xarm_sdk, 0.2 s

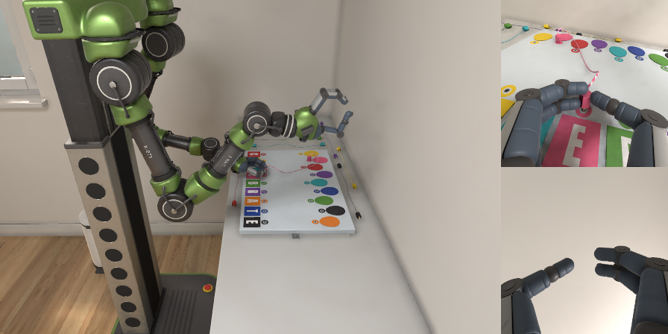R 640 -221 1306, 90 0 43, -43 0 90, 25, tips 0 -22 130, 12 20 131, -12 20 131. L 437 159 903, 93 16 -34, 18 -98 2, 6, tips 0 15 129, 12 -4 131, -12 -12 130. Base. Camera 418 -1090 1629, -3 87 -50, 100 2 -3
right.set_servo_cartesian([640.1, -220.8, 1306.4, 64.6, 0.1, 89.9])
right.set_gripper_position(167)
right.move_thumb(0.0, -21.6, 129.6)
right.move_index(11.5, 20.2, 130.7)
right.move_middle(-11.5, 20.2, 130.7)
left.set_servo_cartesian([436.7, 159.4, 903.0, 177.1, -70.2, 12.9])
left.set_gripper_position(40)
left.move_thumb(0.0, 15.0, 128.6)
left.move_index(11.5, -4.1, 130.5)
left.move_middle(-11.5, -12.0, 130.0)
base.move(0.0, 0.0, 0.0)

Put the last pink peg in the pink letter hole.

right.set_servo_cartesian([640.0, -220.8, 1306.4, 64.6, 0.0, 89.9])
right.set_gripper_position(166)
right.move_thumb(0.0, -21.3, 130.1)
right.move_index(11.5, 20.5, 130.8)
right.move_middle(-11.5, 20.5, 130.8)
left.set_servo_cartesian([433.5, 158.9, 899.5, 177.1, -70.1, 12.9])
left.set_gripper_position(0)
left.move_thumb(0.0, 12.5, 126.8)
left.move_index(11.5, -0.8, 128.6)
left.move_middle(-11.5, -10.6, 129.2)
base.move(0.0, 0.2, 0.0)
